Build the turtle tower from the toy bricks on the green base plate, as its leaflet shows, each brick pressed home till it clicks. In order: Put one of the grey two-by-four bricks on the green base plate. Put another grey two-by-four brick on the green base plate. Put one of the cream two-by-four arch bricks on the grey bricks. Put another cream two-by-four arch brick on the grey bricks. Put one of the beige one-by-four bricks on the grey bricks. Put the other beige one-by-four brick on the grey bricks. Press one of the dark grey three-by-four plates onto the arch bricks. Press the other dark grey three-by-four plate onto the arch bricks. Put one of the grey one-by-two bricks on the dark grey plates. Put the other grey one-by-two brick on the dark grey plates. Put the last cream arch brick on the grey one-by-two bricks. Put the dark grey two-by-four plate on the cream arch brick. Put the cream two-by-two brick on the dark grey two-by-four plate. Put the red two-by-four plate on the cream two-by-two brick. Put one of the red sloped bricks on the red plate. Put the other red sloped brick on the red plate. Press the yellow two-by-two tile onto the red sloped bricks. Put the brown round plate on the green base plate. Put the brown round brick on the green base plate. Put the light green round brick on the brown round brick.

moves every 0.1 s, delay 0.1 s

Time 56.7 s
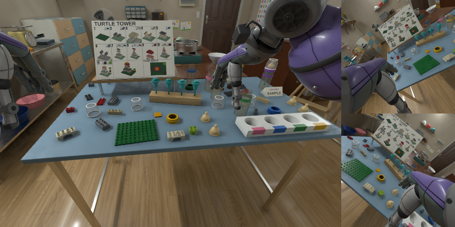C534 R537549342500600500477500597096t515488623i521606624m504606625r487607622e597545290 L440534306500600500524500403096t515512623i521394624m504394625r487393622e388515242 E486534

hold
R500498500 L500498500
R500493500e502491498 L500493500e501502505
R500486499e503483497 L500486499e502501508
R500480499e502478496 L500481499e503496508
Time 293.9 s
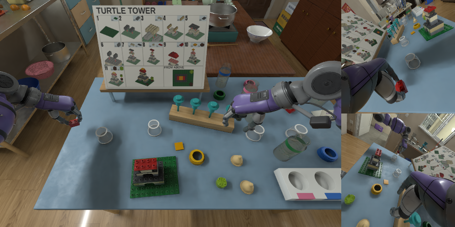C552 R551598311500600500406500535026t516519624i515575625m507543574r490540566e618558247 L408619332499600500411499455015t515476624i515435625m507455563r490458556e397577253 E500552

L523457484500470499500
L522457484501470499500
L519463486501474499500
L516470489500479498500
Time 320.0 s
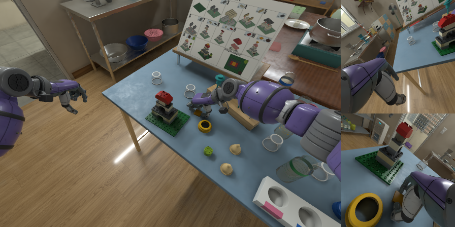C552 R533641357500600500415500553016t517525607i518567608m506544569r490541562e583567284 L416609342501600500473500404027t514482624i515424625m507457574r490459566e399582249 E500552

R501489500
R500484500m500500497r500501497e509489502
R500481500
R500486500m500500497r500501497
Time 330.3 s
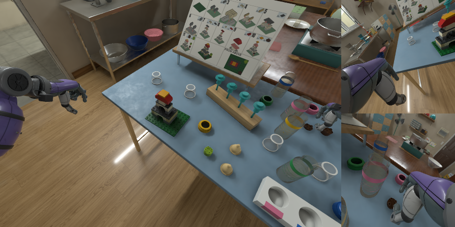C552 R649631335493600504555501583021t516522607i517571607m506544574r490540566e620547250 L416608342501600500473500404027t514482624i515424625m507457574r490459566e399582249 E500552

hold
hold
R500509501
R501518502501500500500e494508510
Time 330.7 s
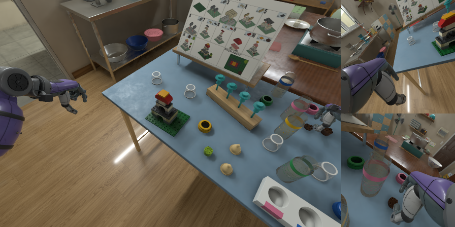C552 R649632336493600504555500583021t516522607i517571607m506544574r490540566e620548251 L416608342501600500473500404027t514482624i515424625m507457574r490459566e399582249 E500552

R500520502
R501516501
R500512500
R500508500t500503500i500497500
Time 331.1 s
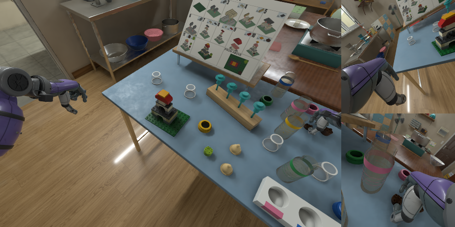C552 R649640336493600505555500583021t516522607i517571608m506544574r490540566e617551254 L416608342501600500473500404027t514482624i515424625m507457574r490459566e399582249 E500552

R500505501t501505500i501495500
R500503500
Ri501495500
Rt500500499i500498499
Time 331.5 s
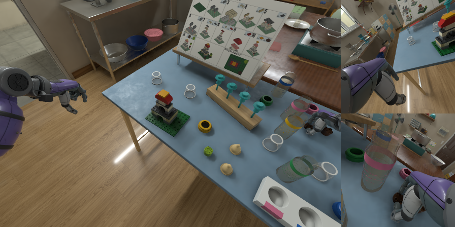C552 R649641336493600505555500583015t517526607i518568608m506544574r490540566e617552255 L416608342501600500473500404027t514482624i515424625m507457574r490459566e399582249 E500552

Rt500502498i500496498m500500498r500500498
Rt500503498i500496498m500500497r500500497
R500498500t500504499
R500495500t500504499i501495499m500500497r500501498
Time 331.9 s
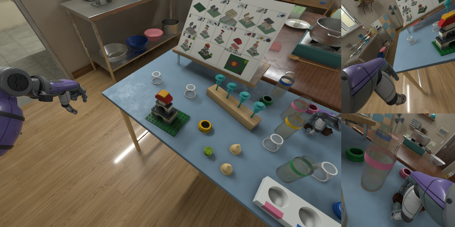C552 R649640336493600505555500583015t517525606i517567607m506544572r490540564e617552255 L416608342501600500473500404027t514482624i515424625m507457574r490459566e399582249 E500552

R500492500t500505498i501494498r500501498
R500489500t500506498i501493498m500500498r500501498
R500484500t500507498m500500498r500500498
R500481500t500507497i501492497m500500497r500500497
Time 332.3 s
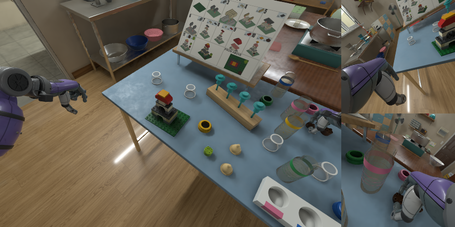C552 R649636336493600505555499583015t517525607i517567608m506544569r490541561e619549253 L416608342501600500473500404027t514482624i515424625m507457574r490459566e399582249 E500552

R500488500t500506498i501493498m500500497
Rm500500497r500501497
Ri501493497m500500497r500501497
R500500500
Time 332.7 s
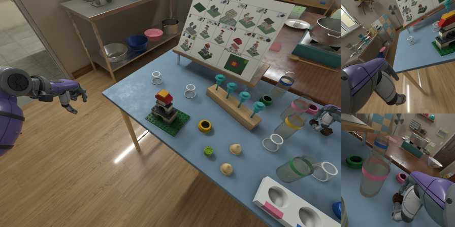C552 R649633336493600505555500583015t517525607i517567608m506544565r490542558e619548251 L416608342501600500473500404027t514482624i515424625m507457574r490459566e399582249 E500552

hold
Rm500501498r500501499
Re500506497
Re500510496
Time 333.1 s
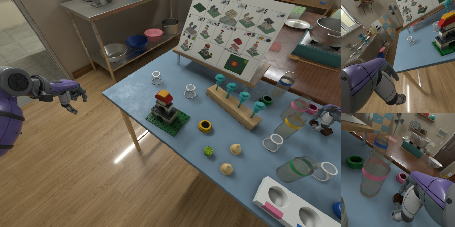C552 R649632336493600505555500583016t517525607i517567608m506545563r490543556e619548251 L416608342501600500473500404027t514482624i515424625m507457574r490459566e399582249 E500552

R500500500e499511494
Re499510495
Re499510495
Re498510496
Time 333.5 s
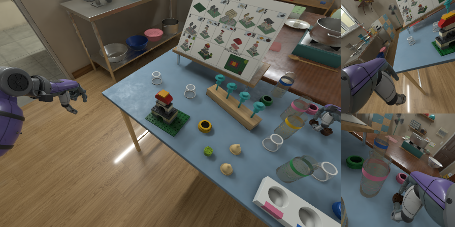C552 R649632336493600505555500583016t517525607i517567608m506545563r490543556e619553249 L416608342501600500473500404027t514482624i515424625m507457574r490459566e399582249 E500552

Re498511496
R500500500e498511497
Re497513496
Re496512496
